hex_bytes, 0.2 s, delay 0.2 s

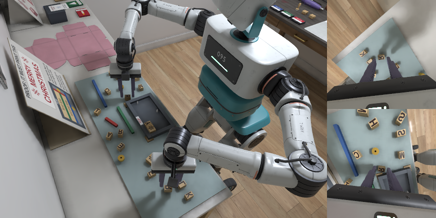R -117 781 761, 0 100 0, 99 0 10, 40. L 70 762 327, 0 100 0, -100 0 -3, 40. Base. Camera 1626, 5 75 65, 100 -7 0

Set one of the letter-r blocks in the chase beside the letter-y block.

801801808800800800D19800800800800800800AF9800800800
